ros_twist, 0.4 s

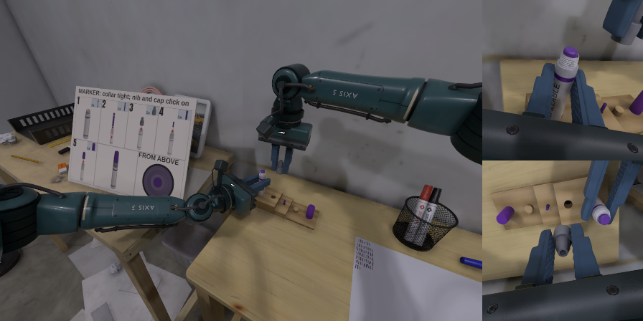R 543 -109 138, -1 0 -100, 47 88 0, 19. L 568 -70 74, 61 -78 -10, -79 -62 0, 18. Base. Camera 118 -1 440, 83 -1 -55, -2 -100 0

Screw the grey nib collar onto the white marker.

right_twist: {linear: {x: 0.042, y: 0.066, z: -0.002}, angular: {x: 0.00, y: 0.01, z: 1.64}}
right_gripper: {position: 0.011}
left_twist: {linear: {x: 0.000, y: 0.000, z: 0.000}, angular: {x: 0.00, y: 0.00, z: 0.00}}
left_gripper: {position: 0.000}
cmd_vel: {linear: {x: 0.000, y: 0.000}, angular: {z: 0.000}}
